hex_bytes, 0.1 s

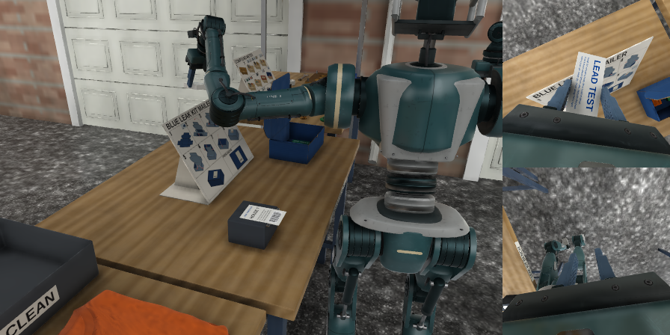R 757 346 1272, 0 100 0, 98 0 -19, 33. L -178 299 1334, -30 88 37, 85 8 52, 54. Base. Camera 666, 0 42 91, 100 1 0

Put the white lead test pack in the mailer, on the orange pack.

800800800800800800B3A7F29377D27FA7EB851873800800800
